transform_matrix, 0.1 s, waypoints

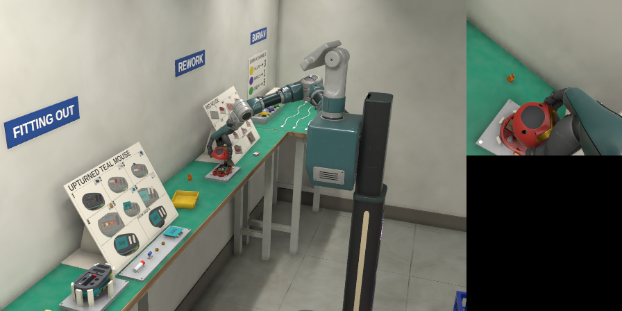R 551 -248 872, -7 0 -100, 100 -1 -7, 63, tips 17 4 125, 23 85 125, 6 78 124, -11 43 55, -22 42 51. Base. Camera -220 1731 1656, 32 -88 -35, -94 -34 1
matrix: 0.008 0.998 -0.068 0.551 1.000 -0.008 -0.004 -0.248 -0.005 -0.068 -0.998 0.872; gripper: 0.063; thumb: 0.017 0.004 0.125; index: 0.023 0.085 0.125; middle: 0.006 0.078 0.124; ring: -0.011 0.043 0.055; little: -0.022 0.042 0.051
base: 0.000 0.000 0.000

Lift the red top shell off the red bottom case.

matrix: 0.004 0.998 -0.063 0.551 1.000 -0.004 -0.006 -0.248 -0.007 -0.063 -0.998 0.872; gripper: 0.048; thumb: 0.018 0.045 0.119; index: 0.022 0.065 0.124; middle: 0.005 0.069 0.123; ring: -0.010 0.042 0.056
